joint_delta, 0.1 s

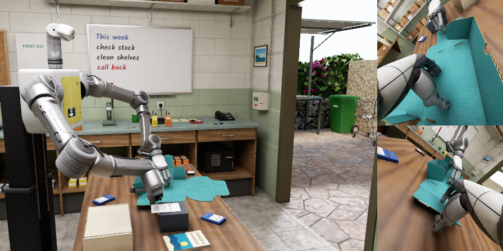R joints 40 48 -69 99 104 -35 -63, 504 -102 13, -1 26 -97, -3 96 26, 23, tips 15 23 122, 17 78 124, 7 47 80, -11 44 71. L joints 56 58 -110 104 -10 -14 73, 501 177 17, 6 2 -100, -49 87 -1, 81, tips 10 -1 133, 24 -100 135, 7 -97 135, -11 -100 132. Torso joints 866. Base. Camera 689 -1428 619, -2 98 -17, 100 2 0

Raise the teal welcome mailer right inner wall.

R522498481527465516560500t500501500i500500500m500500500r500500500 L481491509481494505499497t500496501i500502501m500499501r500500500 T499 B500500500
